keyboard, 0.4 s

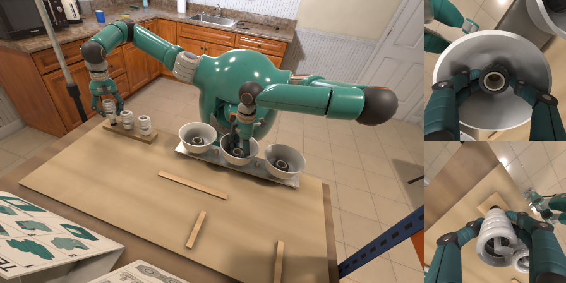R -373 492 704, 1 100 0, 82 -1 57, 33, tips 0 -25 145, 12 25 146, -12 25 146. L 143 507 537, 2 100 0, 27 -1 -96, 45, tips 0 31 145, 12 -31 146, -12 -32 147. Base. Camera 1462, 6 65 75, 100 -9 0

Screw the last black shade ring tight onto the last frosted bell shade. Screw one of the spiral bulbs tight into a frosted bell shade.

R> x14 thumb 0 -2 0 middle 0 2 1 L> a1 w1 i1 e51 x15 thumb 0 2 1 index 0 -1 0 middle 0 -1 0
